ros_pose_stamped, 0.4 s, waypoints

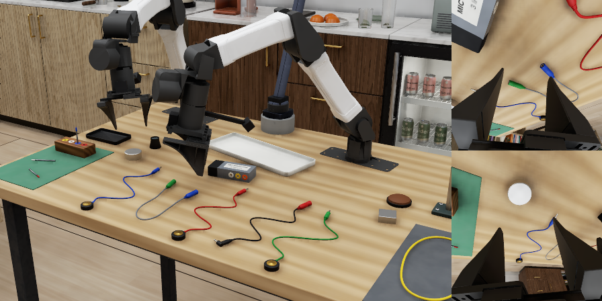R 427 -165 98, 11 22 -97, -68 73 9, 75. L 449 101 57, 14 -13 -98, 80 60 4, 66. Camera 1395 962 597, -71 -60 -37, -64 77 -1
right_pose: {position: {x: 0.4273, y: -0.1647, z: 0.0981}, orientation: {x: -0.358, y: 0.926, z: 0.082, w: 0.092}}
right_gripper: {position: 0.0750}
left_pose: {position: {x: 0.4495, y: 0.1009, z: 0.0571}, orientation: {x: 0.448, y: 0.889, z: -0.027, w: 0.093}}
left_gripper: {position: 0.0659}

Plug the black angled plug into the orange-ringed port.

right_pose: {position: {x: 0.4190, y: -0.0694, z: 0.0851}, orientation: {x: -0.559, y: 0.811, z: 0.109, w: 0.134}}
left_pose: {position: {x: 0.5500, y: 0.1845, z: 0.0471}, orientation: {x: 0.254, y: 0.941, z: -0.088, w: 0.204}}
left_gripper: {position: 0.0658}
